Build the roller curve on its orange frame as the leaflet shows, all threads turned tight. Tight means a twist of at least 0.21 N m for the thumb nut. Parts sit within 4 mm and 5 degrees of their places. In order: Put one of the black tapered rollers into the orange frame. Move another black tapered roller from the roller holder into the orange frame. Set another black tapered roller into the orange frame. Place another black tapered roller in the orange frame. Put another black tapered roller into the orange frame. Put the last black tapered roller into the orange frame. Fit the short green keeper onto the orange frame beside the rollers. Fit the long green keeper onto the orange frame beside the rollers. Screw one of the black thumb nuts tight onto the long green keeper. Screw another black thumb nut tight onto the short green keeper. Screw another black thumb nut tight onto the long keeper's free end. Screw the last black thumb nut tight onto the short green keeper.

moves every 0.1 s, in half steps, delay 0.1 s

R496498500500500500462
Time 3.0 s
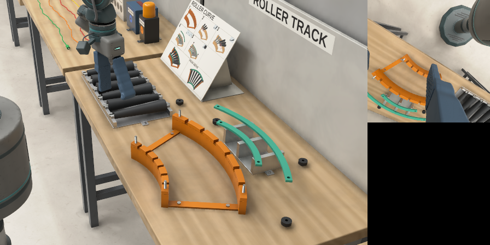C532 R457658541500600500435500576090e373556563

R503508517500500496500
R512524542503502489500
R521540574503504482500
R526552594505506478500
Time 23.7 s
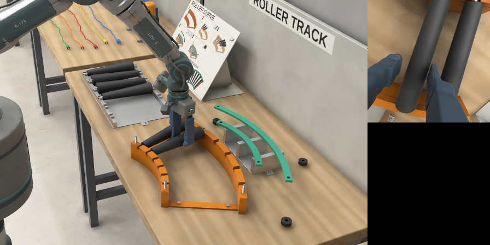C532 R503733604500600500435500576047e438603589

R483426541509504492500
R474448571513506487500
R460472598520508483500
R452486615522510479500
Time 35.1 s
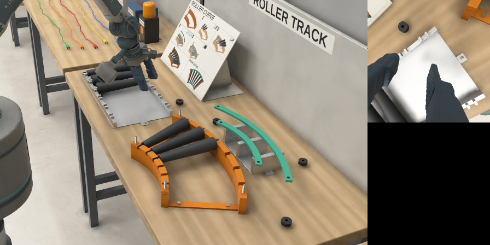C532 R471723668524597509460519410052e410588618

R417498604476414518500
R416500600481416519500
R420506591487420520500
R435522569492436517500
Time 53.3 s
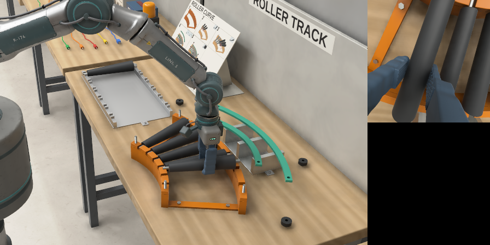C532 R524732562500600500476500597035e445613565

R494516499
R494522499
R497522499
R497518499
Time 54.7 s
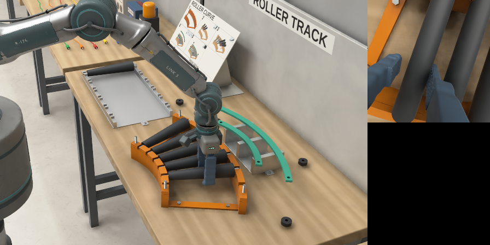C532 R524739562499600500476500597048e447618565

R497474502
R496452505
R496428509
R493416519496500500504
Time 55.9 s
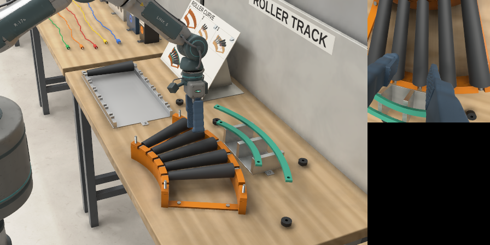C532 R514719600506597478474523594052e437602590

R455494623487492482500
R453494624490492480500
R452496622493490481500
R449496622494490480500
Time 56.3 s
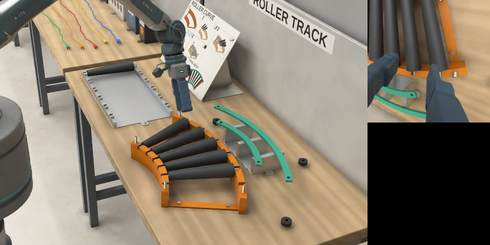C532 R506719626520593469473535590052e429600608

R447496623498490478500
R445496622501488478500
R441496620504488476500
R441496620507488477500
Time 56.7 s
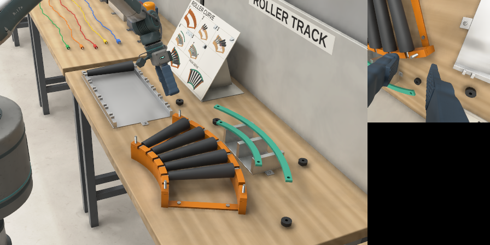C532 R495719652536588470472541587052e418599623

R438496619509488478500
R437496618511488479500
R431496616513488480500
R430496615517488482500
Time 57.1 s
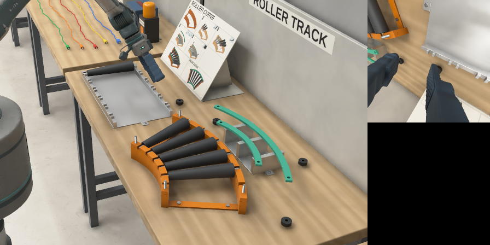C532 R482718677553582479472541587052e407600635

R428496614520486483500
R426496612521486484500
R424496612524486485500
R423496610525488487500
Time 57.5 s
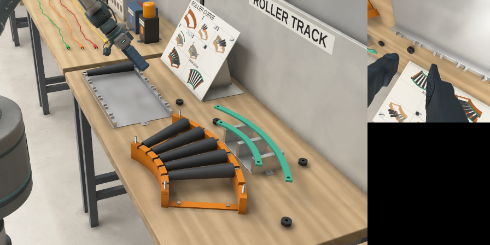C532 R467718702564577495468532589052e395601644

R418496606526488488500
R415496605527486490500
R412496605529486494500
R413496602528488496500
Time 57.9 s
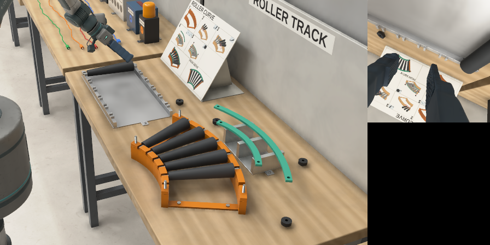C532 R449718725569571514462519591052e383604651

R418504592527488497500
R426512577525488498500
R449532551519492500500
R472550527510496501500
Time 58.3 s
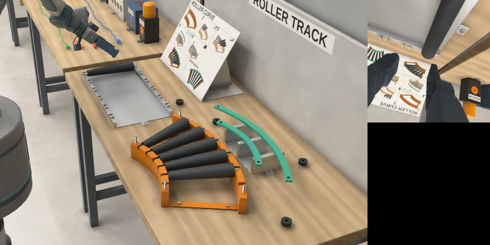C532 R433720743569565532455503589052e374609657

R491556508
R497546499503498501500
R500524496
hold
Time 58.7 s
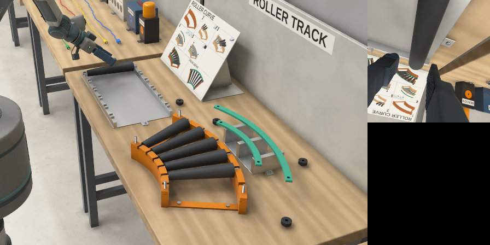C532 R431730746568564535454500589052e373618661

hold
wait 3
R501496494
hold
hold
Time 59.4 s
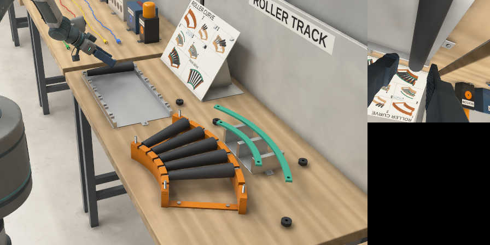C532 R431731745568564535454500589052e373618661

hold
R501514497
R502532496
R503542493
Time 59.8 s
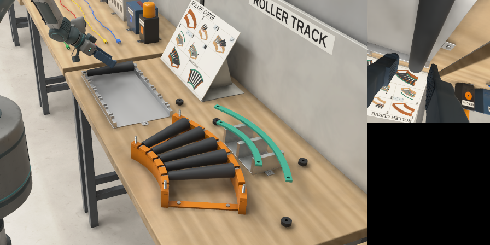C532 R431733745568564535454500589052e373619661

R504540491
R503530489
R501520490
R501506494
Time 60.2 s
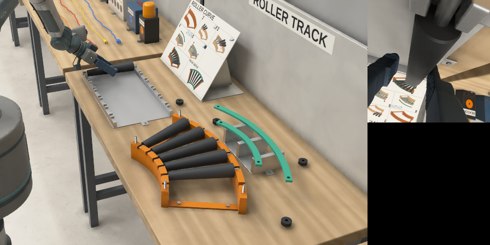C532 R432741744568564535454500589052e374625663

hold
R501498497
R500498496500500500468
hold
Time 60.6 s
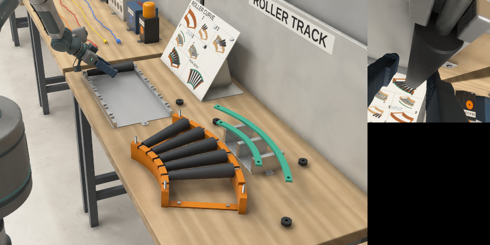C532 R432742744568564535454500589052e374626664

hold
R499496498
hold
hold
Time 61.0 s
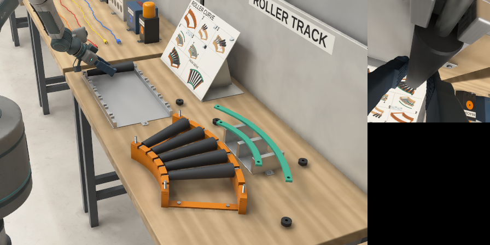C532 R432742744568564535454500589035e374626664

hold
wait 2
R499470498
R499440498
R503410498
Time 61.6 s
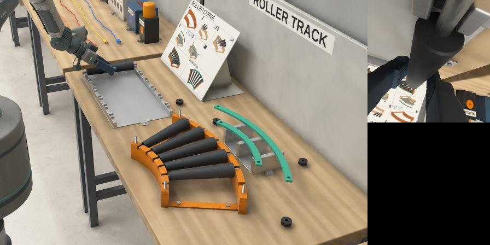C532 R432739744568564535455500589035e374625663

R507402489497500499500
R522412475495502503500
R538432455492502505500
R561462431489502509500
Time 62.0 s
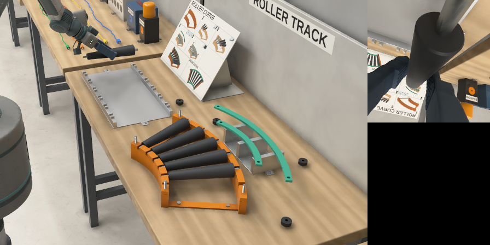C532 R434721741567566533455501589035e374611657

R574480411487504513500
R581492400486504516500
R581494395488504515500
R578496394490504514500
